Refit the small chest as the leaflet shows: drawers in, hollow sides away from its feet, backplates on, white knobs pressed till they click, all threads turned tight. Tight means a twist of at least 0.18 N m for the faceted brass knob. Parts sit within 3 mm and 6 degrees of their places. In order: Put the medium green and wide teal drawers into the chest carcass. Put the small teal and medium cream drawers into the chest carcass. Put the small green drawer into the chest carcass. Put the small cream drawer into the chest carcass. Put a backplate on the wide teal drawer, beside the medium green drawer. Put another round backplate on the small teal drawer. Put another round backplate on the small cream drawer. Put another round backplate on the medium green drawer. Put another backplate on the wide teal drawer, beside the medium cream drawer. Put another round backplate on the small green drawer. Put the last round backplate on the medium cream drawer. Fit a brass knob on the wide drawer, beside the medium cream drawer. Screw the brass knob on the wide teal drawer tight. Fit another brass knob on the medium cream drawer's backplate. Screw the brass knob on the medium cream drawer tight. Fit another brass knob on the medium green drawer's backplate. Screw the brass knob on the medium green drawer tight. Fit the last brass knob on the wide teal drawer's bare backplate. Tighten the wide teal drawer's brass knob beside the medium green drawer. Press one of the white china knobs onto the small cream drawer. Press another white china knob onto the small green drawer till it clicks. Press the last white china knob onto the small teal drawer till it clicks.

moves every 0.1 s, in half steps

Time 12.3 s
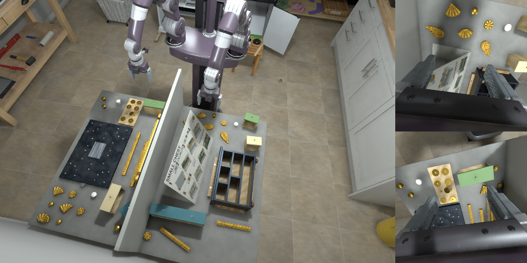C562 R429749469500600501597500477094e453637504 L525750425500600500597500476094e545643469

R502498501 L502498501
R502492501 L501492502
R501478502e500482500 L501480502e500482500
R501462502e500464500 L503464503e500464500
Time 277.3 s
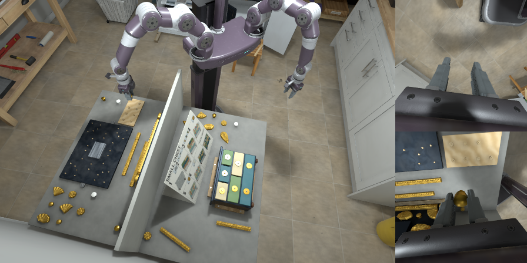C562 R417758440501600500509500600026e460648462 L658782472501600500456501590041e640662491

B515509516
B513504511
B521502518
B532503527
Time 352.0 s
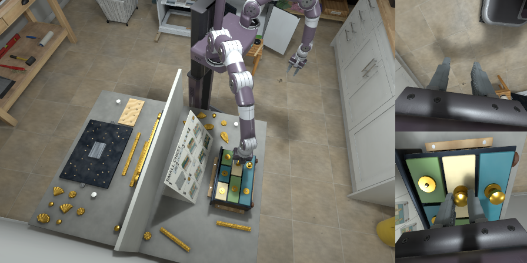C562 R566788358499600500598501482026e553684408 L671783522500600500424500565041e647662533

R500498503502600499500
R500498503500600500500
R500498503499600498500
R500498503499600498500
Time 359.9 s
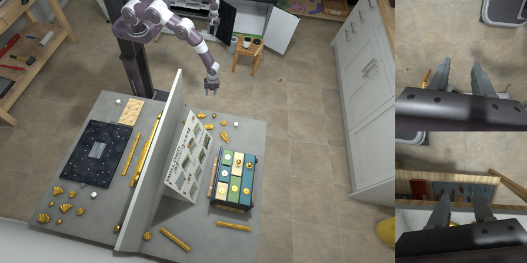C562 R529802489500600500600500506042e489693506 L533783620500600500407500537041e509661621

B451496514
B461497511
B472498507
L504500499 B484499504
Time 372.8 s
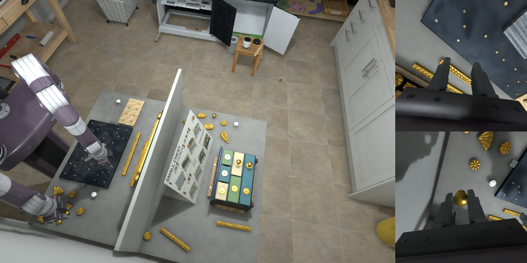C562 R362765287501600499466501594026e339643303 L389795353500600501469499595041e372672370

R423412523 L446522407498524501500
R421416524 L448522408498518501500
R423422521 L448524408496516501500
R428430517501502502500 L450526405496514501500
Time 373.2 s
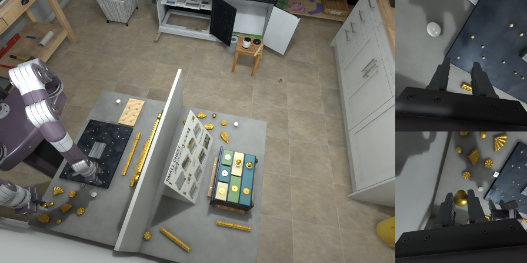C562 R346747291501600499466501594026e322627312 L378800333500600501484499599041e362680359

R447450512 L455530414498510501500
R473474507 L465534430498508501500
L478528455
L490514478
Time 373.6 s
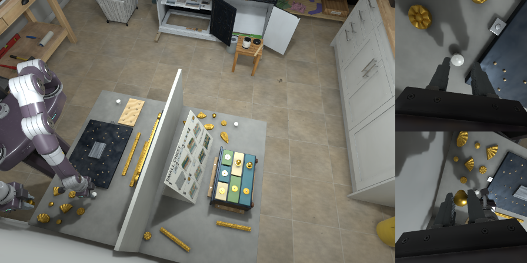C562 R339741292500600500467500594026e314623317 L370807319500600501490499599041e355691353

hold
hold
hold
hold
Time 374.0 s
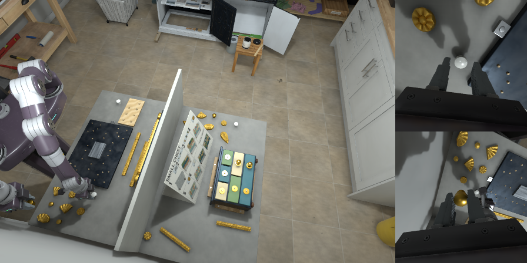C562 R339741292500600500467500594026e314623316 L370807318500600500489500599041e355692353

R499498503
R499498504
hold
hold
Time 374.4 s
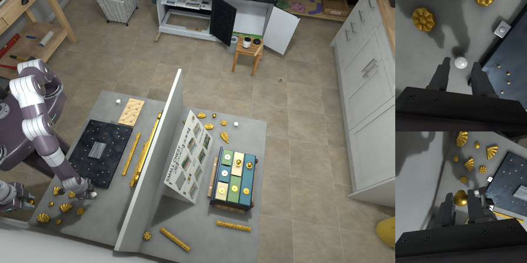C562 R339741292500600500467500594026e314623317 L370807318500600500489500599041e355692353

hold
L501514504499502498500
L506530504
L504536505
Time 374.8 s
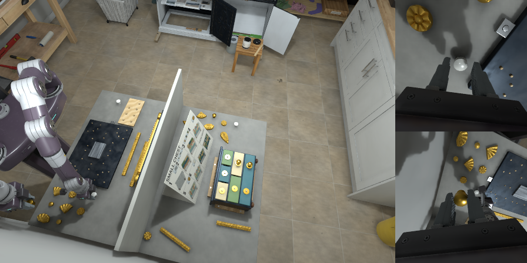C562 R339741292500600500467500594026e314623317 L371811318500600500490500600041e355695353

L503530501
L499518503
hold
hold
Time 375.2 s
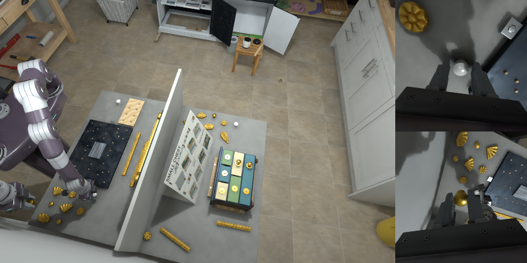C562 R339741292500600500467500594026e314623317 L371815318500600500490500600041e355699353

hold
hold
L501498502
hold
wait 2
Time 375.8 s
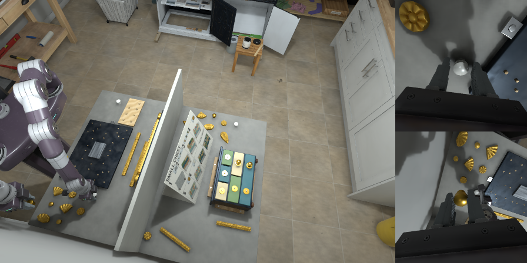C562 R339741292500600500467500594026e314623317 L371815318500600500490500600041e356699353

L499498503500500500460
hold
hold
hold
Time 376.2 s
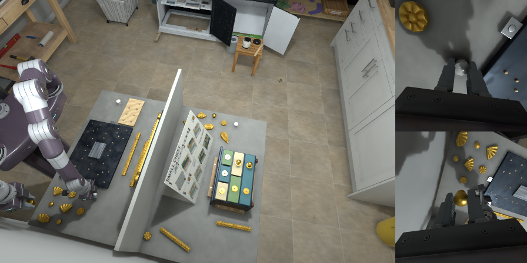C562 R339741292500600500467500594026e314623317 L371815318500600500490500600026e356699353

R499498503500488500500 L506484506500498500500
R497498503500468500500 L515456512500496500500
R497498503500464500500 L532436525500490500500
R497496503498480501500 L553432541500484500500
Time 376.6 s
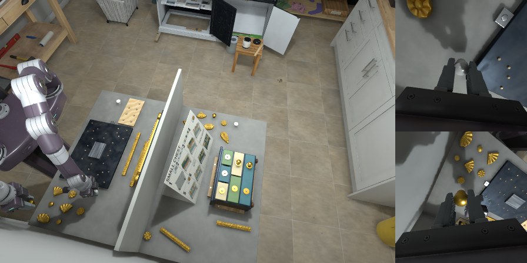C562 R339741292500600500450500587026e314623316 L376806321500600500485500599026e358691354

R499496503498494501500 L567434557500478500500
L571434564500476500500
L570436564502476499500
R497498503 L568436565502474499500
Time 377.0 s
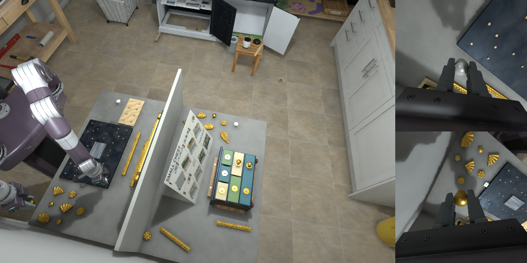C562 R339741292500600500449500586026e314623317 L391793334500600499469501595026e368677362

L568436565502474499500
L568434567502474499500
L568434567502476499500
L568436567503476501500
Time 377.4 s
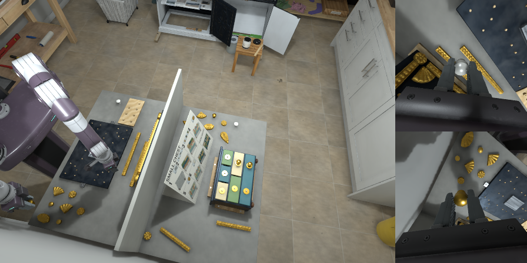C562 R339741292500600500449500586026e314623317 L405779347501600499452501588026e375665373

L565442564503476501500
L561448559502476499500
L543462544502482499500
L521482522
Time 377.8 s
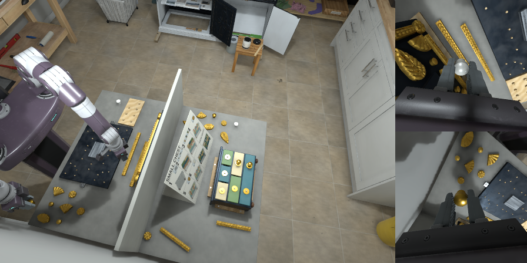C562 R339741292500600500449500586026e314623317 L416770358500600500440500580026e380659382

L505494507
hold
hold
hold
hold
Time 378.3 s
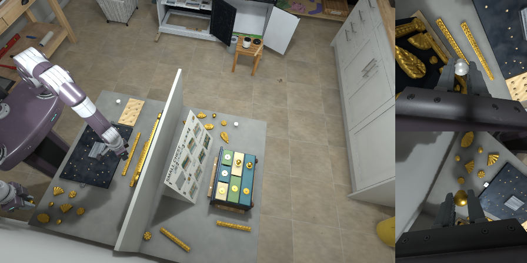C562 R339741292500600500449500586026e314623317 L416770358500600501440500580026e380658383

B497502498
B491507496
B485512493
B479517490
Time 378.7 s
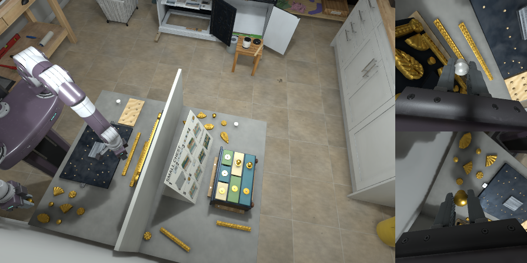C562 R336741294500600500450500587026e311623320 L414770359500600501441499581026e378658385

L495496508497500499500 B472522487
B466527485
B462531483
B458534480
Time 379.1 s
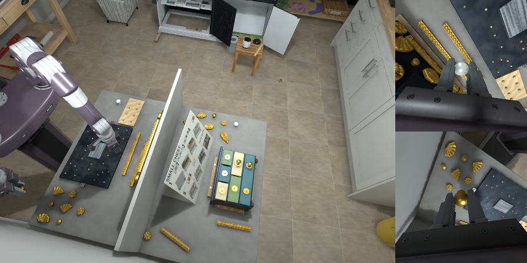C562 R323741308500600500454500589026e299623334 L403770369501600500444500583026e369658397

B453538478
B450540477
B447543475
B445545474
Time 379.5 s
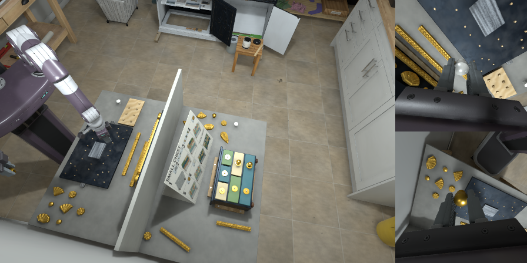C562 R304741329500600500460500592026e282623357 L388770384501600500450500587026e356658414

B444546474
B443547474
B443547473
B444546473
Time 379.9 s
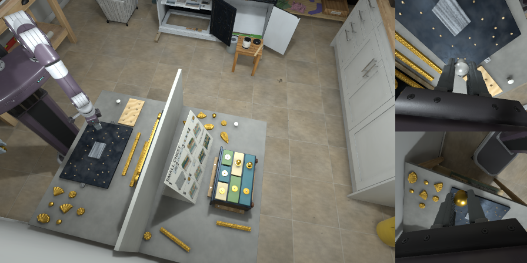C562 R284741355500600500467500594026e264623384 L372770404501600500457500590026e342658436

B445545474
B447543476
B450540477
B453538478
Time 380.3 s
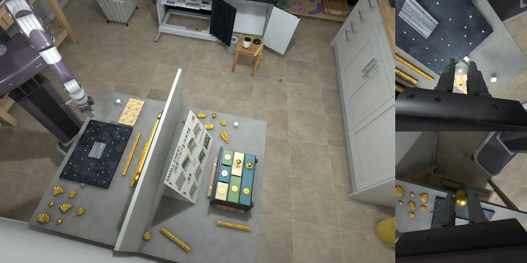C562 R267741381500600500474500597026e249623411 L358770423501600500463501593026e331658457

B457535480
B462531482
B467526485
B473522487
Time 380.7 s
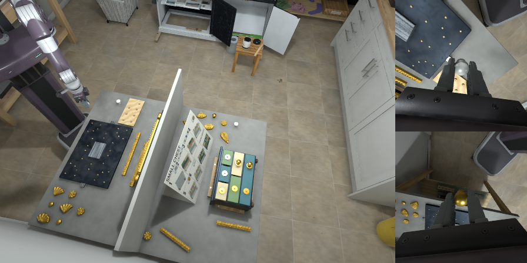C562 R255741401500600499479501598026e240623432 L349770438501600499469501595026e324658473

B479517490
B485512493
B491507496
hold
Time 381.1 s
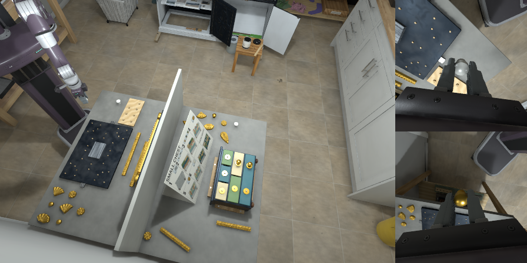C562 R251741410500600499482501598026e236623440 L346770445501600499471501596026e321658480

B500506500
B500513500
B498522499
B497530498
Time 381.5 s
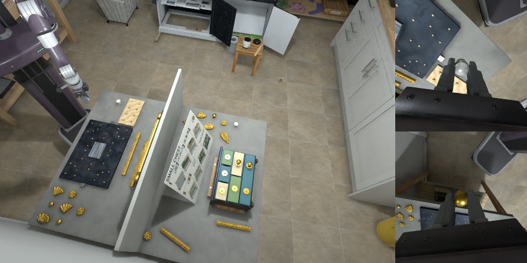C562 R253742412500600500482500598026e239623445 L348770447501600500471500596026e324658484

B497538498
B497545497
B496551497
B496556497
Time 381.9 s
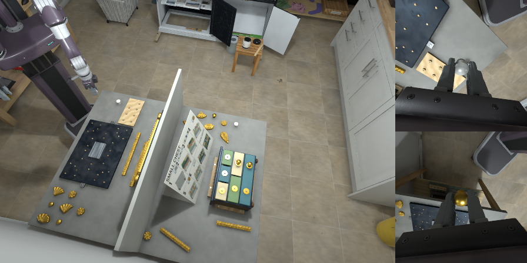C562 R263741428500600500482500598026e248623460 L358770462501600500472500596026e334658498

B496561497
B496565496
B495569496
B495572496
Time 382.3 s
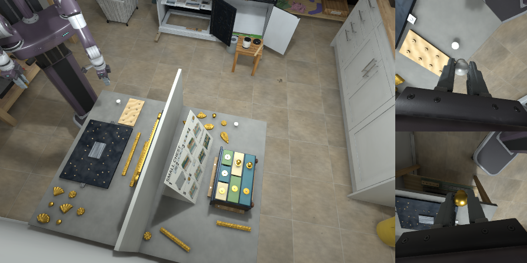C562 R278741450500600500484500599026e263623482 L373770483500600500473500596026e349658520

B494574496
B494574496
B495573496
B495572496
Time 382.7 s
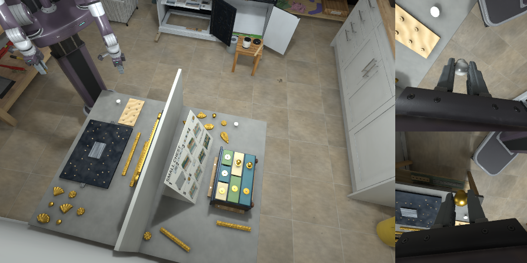C562 R295741475500600500485500599026e280623507 L390770508500600500474501596026e367658544

B495570496
B495567497
B496563497
B496558497
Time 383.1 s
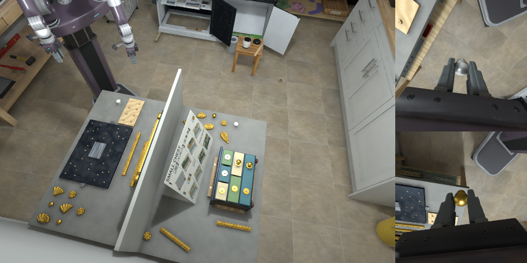C562 R311741498500600500486500599026e296623530 L407770529500600500475501597026e383658566

B496553497
B496547497
B497539497
B498532498
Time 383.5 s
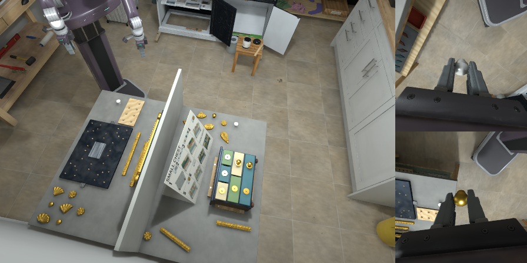C562 R322741515500600499487501599026e308623546 L418770545500600499476501597026e395658581

B498524499
B499516499
B500508500
B502504500
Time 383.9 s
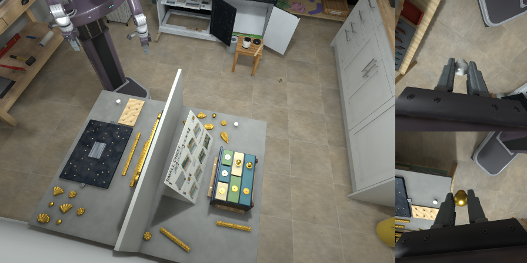C562 R326741521500600499487501599026e312623552 L423770551500600499476501597026e399658587

B505505499
B511510497
B517515495
B522520494
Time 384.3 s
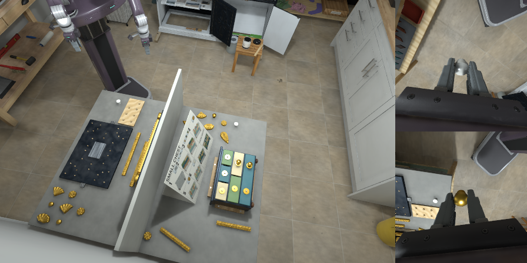C562 R329741520500600500488500599026e317623552 L426770549501600500477500597026e405658587

B527525494
B532529493
B536533491
B540536490
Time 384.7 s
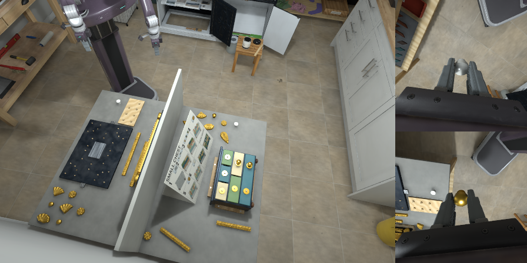C562 R346741520500600500490500599026e333623553 L443770548500600500479500598026e421658585

B544539489
B547542488
B550545487
B552547487
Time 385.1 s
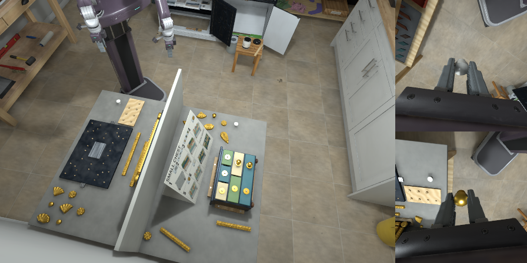C562 R368741519500600500493500600026e357623552 L467770543501600500482500598026e446658582

B554548487
B555549487
B556550486
B556551486
